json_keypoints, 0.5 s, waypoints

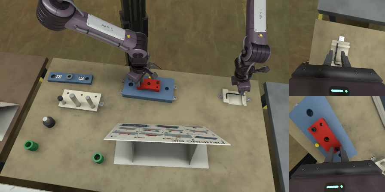R 392 -105 77, 0 0 -100, 60 -80 0, 20. L 575 364 69, 11 32 -94, 94 -34 0, 26. Base. Camera 888 -227 902, -45 13 -89, 29 96 -1
{"right": {"points": [391.4, -104.6, 197.3, 379.6, -88.9, 77.2, 403.7, -121.3, 77.3]}, "left": {"points": [561.1, 325.3, 182.3, 596.6, 355.7, 69.4, 553.1, 371.6, 69.5]}, "base": [0.0, 0.0, 0.000]}

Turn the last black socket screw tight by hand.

{"right": {"points": [391.4, -104.7, 197.6, 371.7, -107.8, 77.5, 412.2, -102.0, 77.7]}, "left": {"points": [561.0, 325.1, 182.3, 596.5, 355.6, 69.4, 553.1, 371.5, 69.5]}}
